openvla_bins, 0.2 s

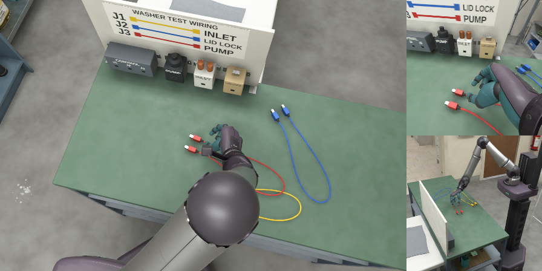R 22 8 984, -51 4 86, 38 -88 27, 10, tips 15 29 124, 15 64 125, 6 44 74, -10 40 66, -22 39 60. Base. Camera 987, 0 -35 -94

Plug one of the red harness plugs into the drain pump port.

117 129 143 128 127 128 27 128 128 128 128 128 128 128 128 128 128 128 128 128 128 128 128 128 128
